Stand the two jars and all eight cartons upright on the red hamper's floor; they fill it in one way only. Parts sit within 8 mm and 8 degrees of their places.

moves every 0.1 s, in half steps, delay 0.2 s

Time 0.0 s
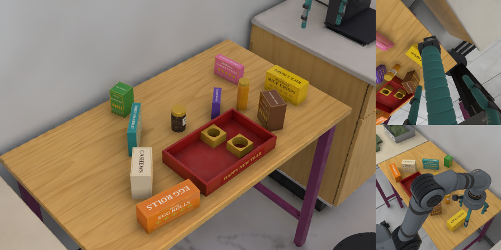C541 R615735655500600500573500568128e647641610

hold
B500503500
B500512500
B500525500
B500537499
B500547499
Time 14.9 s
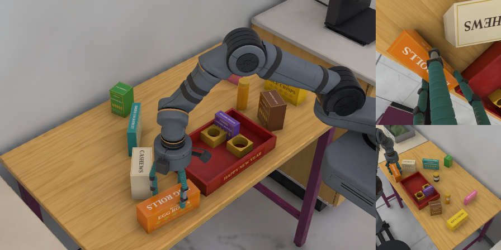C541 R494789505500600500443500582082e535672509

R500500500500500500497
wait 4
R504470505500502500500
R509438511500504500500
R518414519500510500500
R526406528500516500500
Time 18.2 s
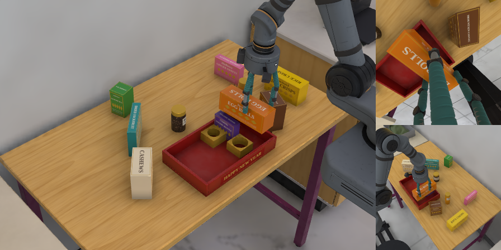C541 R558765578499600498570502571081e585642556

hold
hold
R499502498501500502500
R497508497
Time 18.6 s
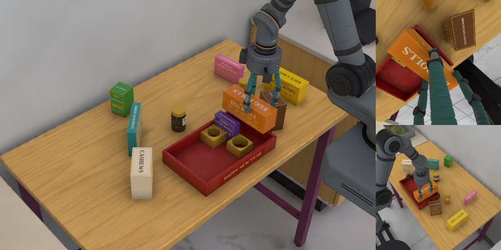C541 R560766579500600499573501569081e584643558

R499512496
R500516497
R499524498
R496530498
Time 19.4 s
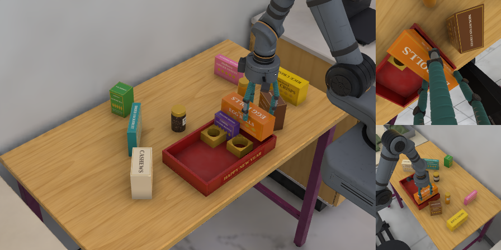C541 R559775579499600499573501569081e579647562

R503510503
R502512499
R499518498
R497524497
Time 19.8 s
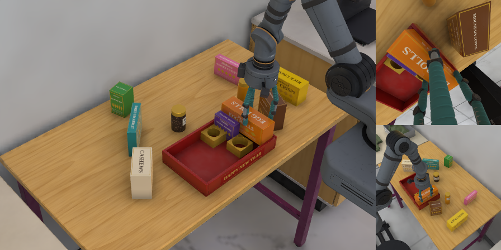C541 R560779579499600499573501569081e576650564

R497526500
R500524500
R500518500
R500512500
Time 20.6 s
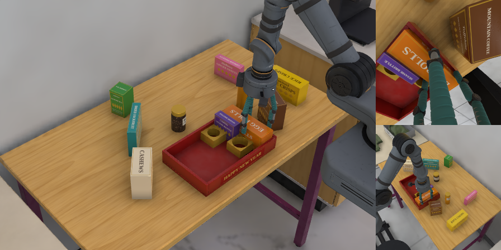C541 R559787579499600500573501569081e571656569

hold
R500502500500500500500
hold
hold
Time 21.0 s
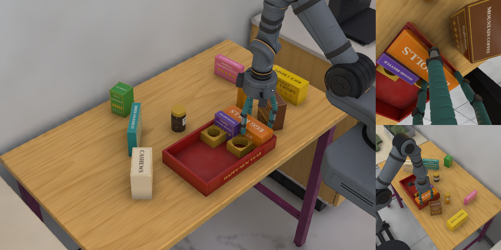C541 R559787579500600500573500568087e570656568

hold
hold
hold
hold
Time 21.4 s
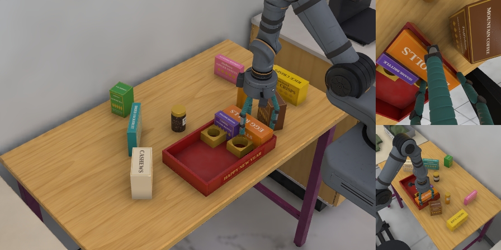C541 R559788579500600500573500568099e571656569

R500458500
R494422500500502500500
R465430505500508500500
R433458514500516500470
R410482520499522498500
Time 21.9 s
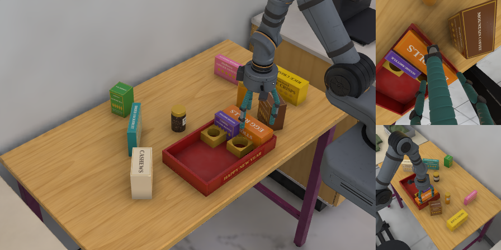C541 R559782579499600500573500568099e575650564

R404496523499522498500
R406500521500522500500
R407500520500522503500
R405502520500522503500
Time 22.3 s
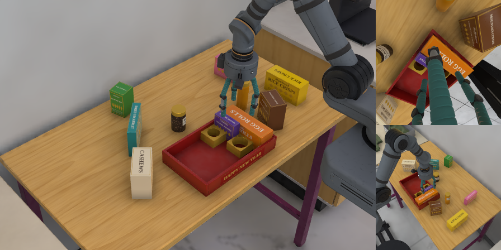C541 R541773583500600500582500557086e569652561

R404502523501522502500
R404502523501524502500
R407502520501522502500
R417504520503518503500
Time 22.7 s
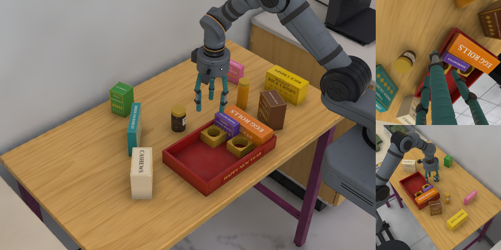C541 R521774587500600499591500541069e558662562

R429506518503516503500
R445510515500514503500
R459514511500510503500
R478510508
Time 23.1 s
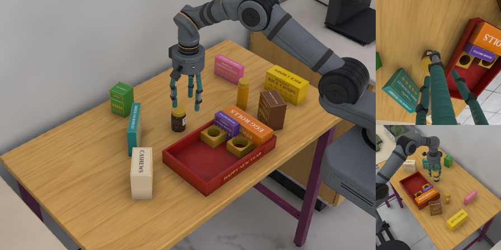C541 R505775591501600499596500529069e548676562

hold
R498498501
R498500501501500502500
hold
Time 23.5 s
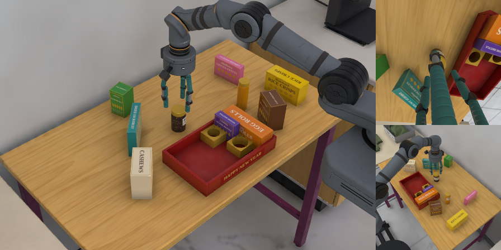C541 R498777593500600499597500523069e545684563

hold
R500510500
R498520501
R500524503
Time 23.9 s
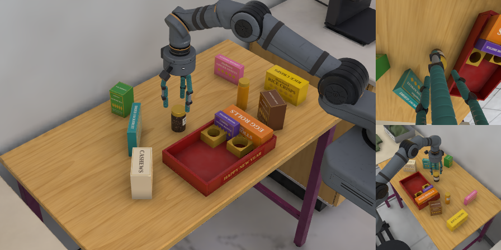C541 R498777593499600499597501523069e545683563

R500522503503500500495
R500518500
R499516498500500500500
hold
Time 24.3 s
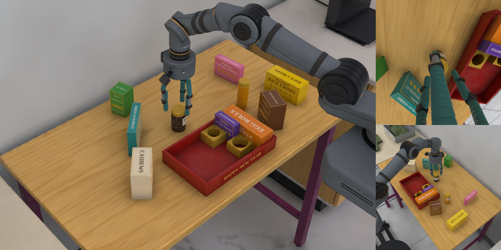C541 R498782593500600500597501523068e544686563

hold
R501500502
R502500499500500500479
R500500500
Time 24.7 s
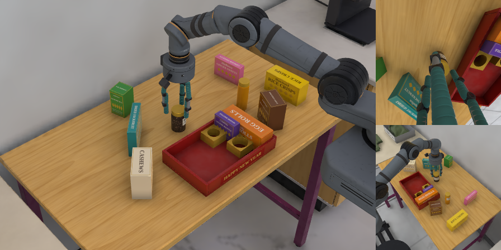C541 R497784593500600500597500523064e544687563

hold
hold
hold
hold
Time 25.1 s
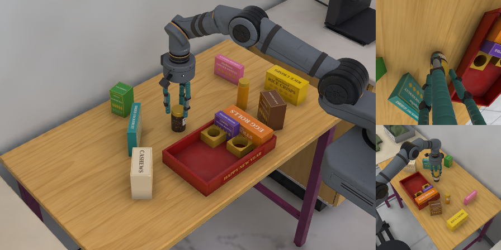C541 R498784593500600500597500523049e544687564

hold
R500500500500500500495
hold
hold
hold
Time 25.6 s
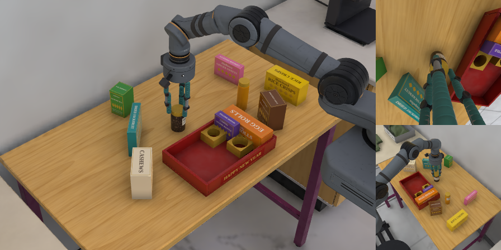C541 R498784593500600500597500523046e544687564

hold
R510472494
R525444487
R545428476
R560426466
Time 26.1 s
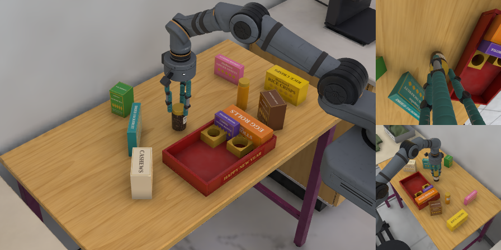C541 R499780592499600500597501523046e544685563

R569428461
R576436457
R584452453
R588468450
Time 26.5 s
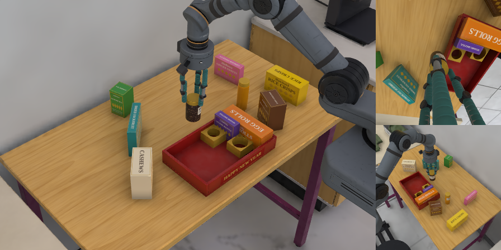C541 R512765585498600501597502523047e554663558

R591482447
R591492450
R584498453
R573502460
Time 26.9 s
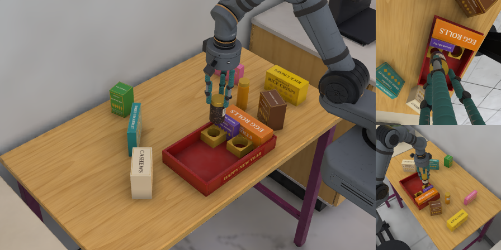C541 R531759574498600501597502523046e568647550

R557508468
R540512477
R521508488
R507502496
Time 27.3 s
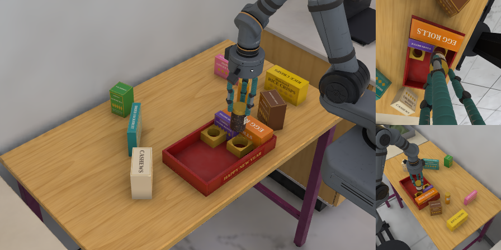C541 R546760566499600500597501523046e578641545

hold
hold
R500504500
R499510498
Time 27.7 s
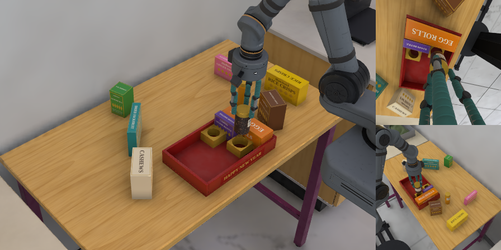C541 R547760565500600500597500523046e579641544

R499522498
R500536500
R500542500
R500540500
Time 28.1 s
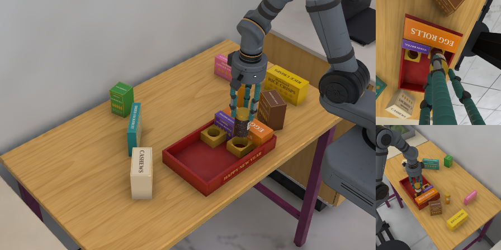C541 R547764565500600500597500523046e577642545

R501540502
R502540499
R500540500
R500538500
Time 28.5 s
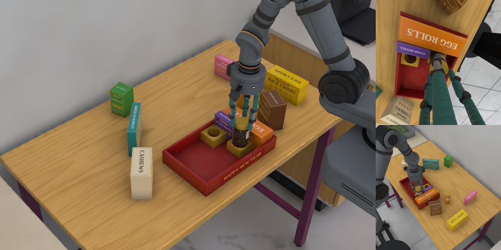C541 R547773565500600500597500523046e570646550

R500528500
R500516500
R500506500
hold
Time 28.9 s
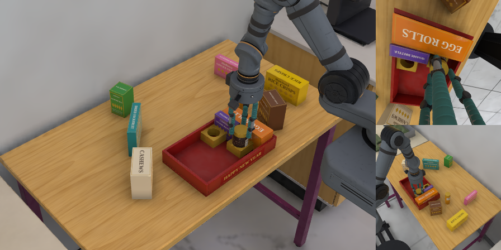C541 R547781565500600500597500523046e564651553

hold
R500504500500500500518
hold
hold
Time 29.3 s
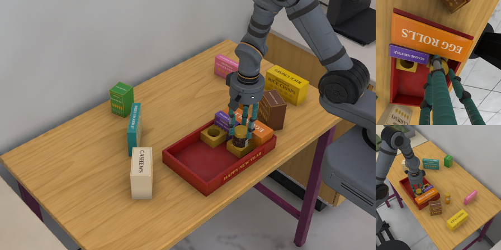C541 R547782565500600500597500523046e564652554

hold
hold
hold
hold
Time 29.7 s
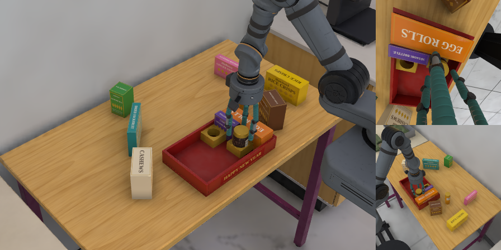C541 R547782565500600500597500523065e564652554

hold
R500472500
R500444506501498502503
R503442534501492502503
R505458569504488502500
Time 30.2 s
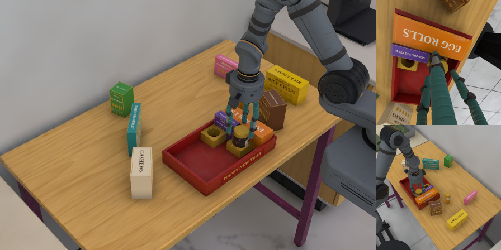C541 R547778565499600500597501523065e565651553

R505476593504484502500
R504488601503482503500
R504492601504482505500
R505492600507482505500
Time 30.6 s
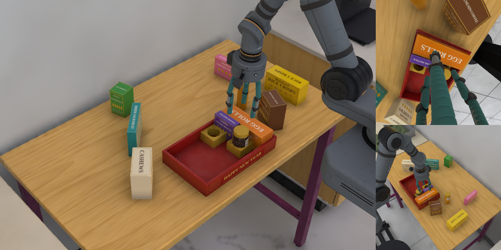C541 R548770581497600502595502532068e574646556

R504494601508482504500
R504494601508482504500
R504494601507482505500
R505494600507482505500
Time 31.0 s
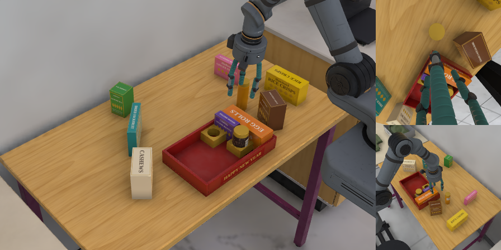C541 R549768603494600505589503546068e579650568

R505494600507482502500
R503496600508482504500
R503506600508482504500
R504514598508482504500
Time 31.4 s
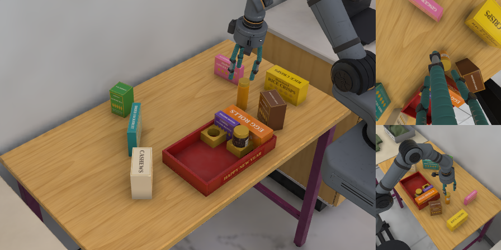C541 R550767625491599508582503558068e583656579

R504520598508482504500
R504524596508484504500
R502524584508486504500
R502522571508488504500
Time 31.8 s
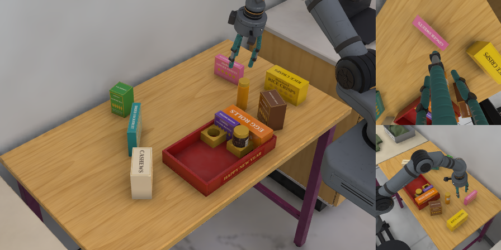C541 R551770644488599510574502567068e586668591

R501524554505490503500
R501524538504494502500
R498516520
R498504507
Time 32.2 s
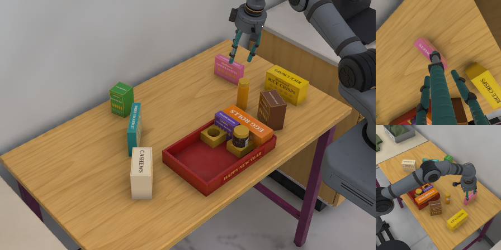C541 R552776660485598512566501575068e588682600

hold
hold
R498512501
R496524501
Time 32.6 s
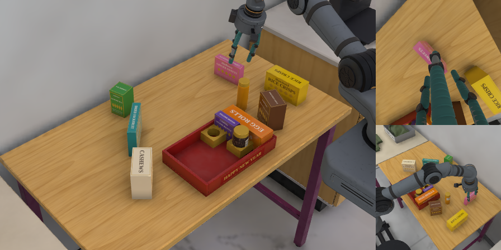C541 R552777661484598514566500575068e588685602

R493538504
R492548506500500500494
R495540507
R497522505
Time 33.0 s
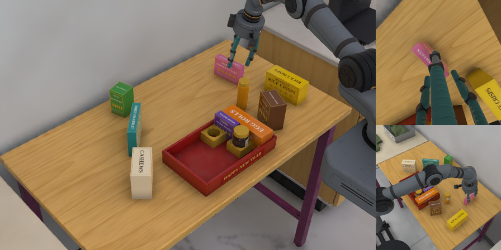C541 R551783662485598513566500575068e587689602

R498508501
hold
hold
R498500501500500500477
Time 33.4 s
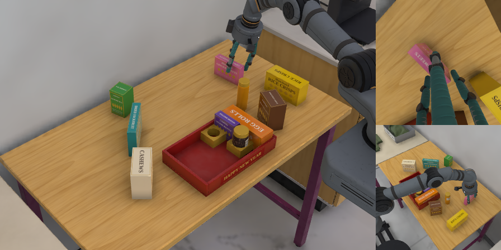C541 R550788663484598513566500575063e586694603

hold
hold
hold
hold
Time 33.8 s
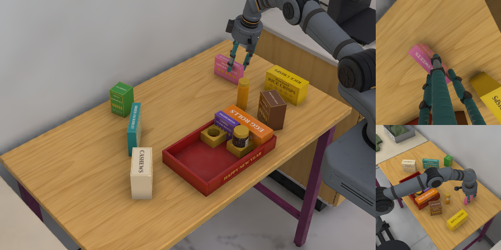C541 R550788663484598514566500575047e586695603

hold
hold
hold
R501470489500506500500
R501438473500510500500
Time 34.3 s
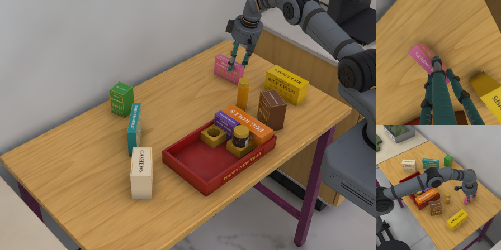C541 R550788663484598514566500575042e586695603

R500416453500516500500
R501412439498522501500
R500412435497524500500
R500416432496526498500
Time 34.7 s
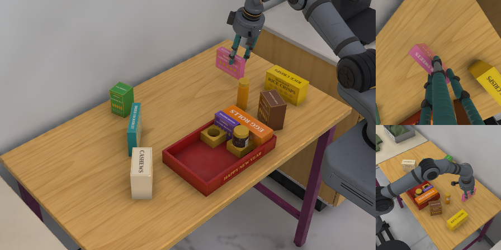C541 R550774656485598516573500568042e586680599

R501420429499528498500
R500426425499530498500
R499452415497532500500
R498482408497536500500
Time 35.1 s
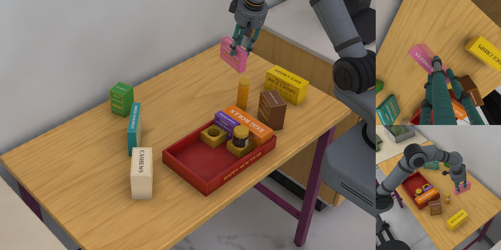C541 R550756641488597519585500552042e586659584

R497500406499538498500
R496504404499538498500
R496504404497538500500
R497504406497538500500
